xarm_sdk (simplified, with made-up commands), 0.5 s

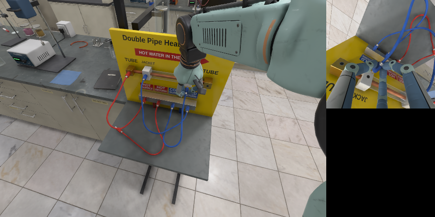R 482 250 1161, 22 1 -97, -8 100 -1, 9, tips 0 -17 146, 9 8 143, -3 9 142. Base. Head 14 49. Camera 47 229 1543, 64 16 -75, 25 -97 0
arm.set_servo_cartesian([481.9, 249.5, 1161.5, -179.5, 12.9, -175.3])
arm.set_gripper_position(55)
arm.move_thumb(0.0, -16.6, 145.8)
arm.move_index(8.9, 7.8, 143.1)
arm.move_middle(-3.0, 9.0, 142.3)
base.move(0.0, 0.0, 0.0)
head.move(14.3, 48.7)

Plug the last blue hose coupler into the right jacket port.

arm.set_servo_cartesian([492.0, 250.6, 1161.3, -179.6, 13.7, -175.3])
arm.set_gripper_position(0)
arm.move_thumb(0.0, 1.5, 136.8)
arm.move_index(-5.2, -2.3, 133.9)
arm.move_middle(7.9, -5.0, 132.6)
